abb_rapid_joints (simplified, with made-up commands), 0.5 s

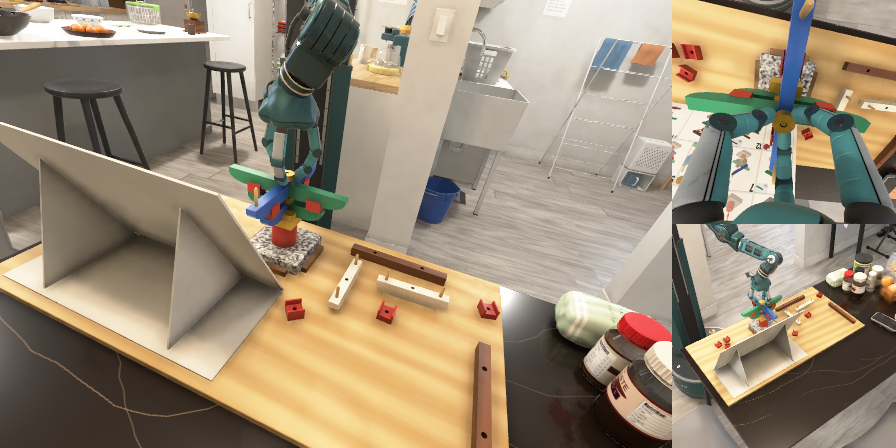R joints 1 45 36 -29 -109 -48, 546 -63 188, 0 0 -100, 72 69 0, 21, tips 0 -20 151, 16 9 151, -16 9 151. Torso joints 831. Base. Camera 1105 -48 444, -83 13 -54, 8 99 12
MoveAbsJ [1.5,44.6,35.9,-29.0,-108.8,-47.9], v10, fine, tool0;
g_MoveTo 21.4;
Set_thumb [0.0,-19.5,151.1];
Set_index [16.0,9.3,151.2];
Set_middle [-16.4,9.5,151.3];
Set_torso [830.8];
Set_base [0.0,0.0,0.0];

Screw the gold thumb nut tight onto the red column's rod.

MoveAbsJ [1.6,44.5,36.3,-28.5,-109.6,-46.5], v10, fine, tool0;
g_MoveTo 6.7;
Set_thumb [0.0,-16.5,150.1];
Set_index [11.0,6.3,149.2];
Set_middle [-11.6,6.6,149.4];
